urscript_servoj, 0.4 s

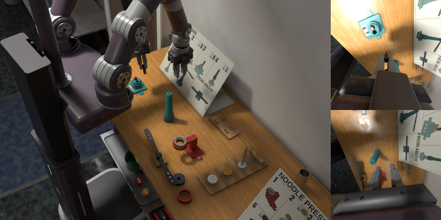R joints -11 37 5 115 0 23 105, 422 -119 1064, 1 0 -100, 100 -8 1, 26. L joints -6 29 43 97 56 16 3, 384 101 977, 0 -23 -97, 78 -60 14, 13. Torso joints 878. Base. Camera -392 -1046 2121, 43 54 -72, 78 -62 0
servoj([-0.1880, 0.6490, 0.0809, 2.0082, 0.0034, 0.3962, 1.8399]) # right
rq_move(183) # right
servoj([-0.1122, 0.5137, 0.7492, 1.6916, 0.9783, 0.2795, 0.0556]) # left
rq_move(221) # left
set_torso([0.878])
set_base([0.000, 0.000, 0.0000])

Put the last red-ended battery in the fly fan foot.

servoj([-0.1908, 0.6482, 0.0802, 2.0078, -0.0009, 0.3979, 1.8459]) # right
servoj([-0.1503, 0.8131, 0.4164, 1.9092, 0.8763, 0.0036, 0.5283]) # left
rq_move(254) # left
set_base([0.000, 0.000, 0.0004])
